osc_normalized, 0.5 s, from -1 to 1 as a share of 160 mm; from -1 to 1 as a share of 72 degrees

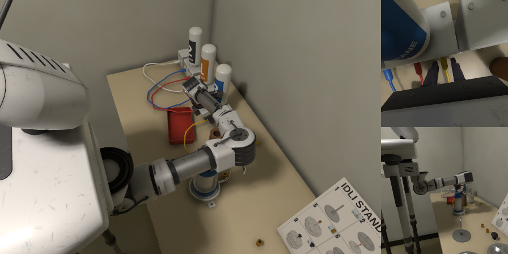R 692 339 45, 39 -2 -92, -1 -100 1, 30. Base. Camera 287 -384 968, 25 59 -77, 93 -38 2

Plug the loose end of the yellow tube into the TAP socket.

[-0.049, -0.090, 0.299, 0.000, 0.000, 0.008, 0.45, 0.000, 0.000, 0.000]
